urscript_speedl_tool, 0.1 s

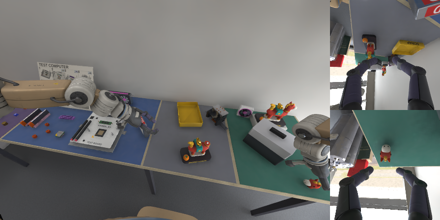R 637 569 175, 61 76 -20, 31 0 95, 54, tips 0 -36 146, 0 35 147. L -47 458 358, 64 74 20, -28 -2 96, 34, tips 0 26 146, 0 -25 146. Base. Camera 659, 0 71 71, 100 0 0

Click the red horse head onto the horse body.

speedl(in_tool([0.010, 0.003, 0.017, 0.00, 0.00, 0.00]), a=5) # right
rq_move(146) # right
set_thumb([0.000, 0.000, 0.000]) # right
set_index([0.000, 0.000, 0.000]) # right
speedl(in_tool([0.000, 0.000, 0.000, 0.00, 0.00, 0.00]), a=5) # left
rq_move(185) # left
set_thumb([0.000, 0.000, 0.000]) # left
set_index([0.000, 0.000, 0.000]) # left
set_base([0.000, 0.000, 0.00])
